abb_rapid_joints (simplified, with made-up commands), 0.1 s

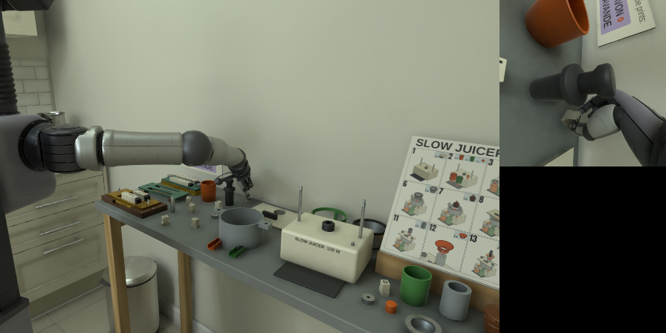R joints 89 61 70 67 -91 -29 -20, 619 -406 868, 15 -34 -93, 91 41 0, 5, tips 13 26 104, 13 52 105, 6 36 61, -8 34 54. Torso joints 769. Base. Camera -530 -792 1331, 91 30 -28, 32 -95 2
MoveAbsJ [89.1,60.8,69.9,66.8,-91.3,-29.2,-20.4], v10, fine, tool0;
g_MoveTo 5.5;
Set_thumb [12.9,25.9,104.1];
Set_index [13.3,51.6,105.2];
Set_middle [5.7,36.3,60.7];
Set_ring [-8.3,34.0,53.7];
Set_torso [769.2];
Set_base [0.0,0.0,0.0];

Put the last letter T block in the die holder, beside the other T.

MoveAbsJ [90.2,61.3,70.1,67.6,-91.6,-30.3,-20.2], v50, fine, tool0;
g_MoveTo 0.0;
Set_thumb [13.8,39.7,99.4];
Set_index [15.0,38.9,100.4];
Set_middle [5.7,36.3,57.8];
Set_ring [-8.3,33.9,52.6];
Set_torso [767.9];
Set_base [0.0,-0.1,0.0];
